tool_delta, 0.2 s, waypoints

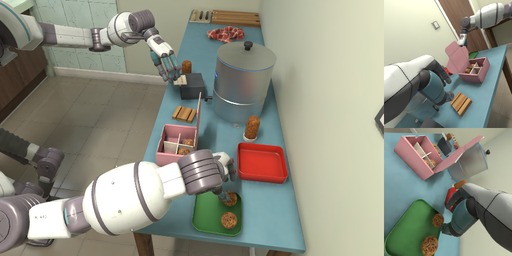R 128 668 465, 41 91 -4, 19 -4 98, 48, tips 21 23 153, 30 92 155, 5 92 154. L -75 580 925, 26 93 -27, -63 38 68, 26, tips 21 -35 153, 30 -81 154, 6 -81 154. Base. Camera 759, 2 68 73, 100 -4 0

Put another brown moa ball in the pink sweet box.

R501501500500499500500t500500500i500500500m500500500 L500500500t500500500i500500500m500500500 B500500500
